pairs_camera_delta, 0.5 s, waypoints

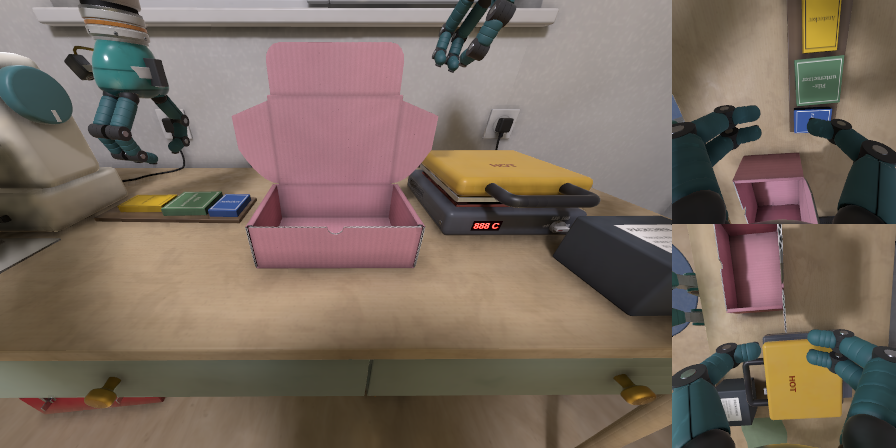R 170 -228 327, -31 81 50, 2 -52 85, 46, tips 0 -32 129, 12 31 130, -12 31 130. L -282 -107 363, -7 84 53, 12 -52 85, 45, tips 0 32 129, 12 -31 131, -12 -31 130. Base. Head 0 31. Camera 988, 0 -85 -52

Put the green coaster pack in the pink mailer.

R: position x=+0 y=+0 z=+0 rotation rx=+0.2 ry=+0.1 rz=-0.1 grip=-1 thumb thumb_x=+0 thumb_y=+0 thumb_z=+0 index index_x=+0 index_y=+0 index_z=+0 middle middle_x=+0 middle_y=+0 middle_z=+0 | L: position x=-31 y=-19 z=+45 rotation rx=-0.2 ry=-3.9 rz=-1.2 grip=-1 thumb thumb_x=+0 thumb_y=+0 thumb_z=+0 index index_x=+0 index_y=+0 index_z=-1 middle middle_x=+0 middle_y=+0 middle_z=+0 | base forward=+0 left=+0 turn_left=+0.0
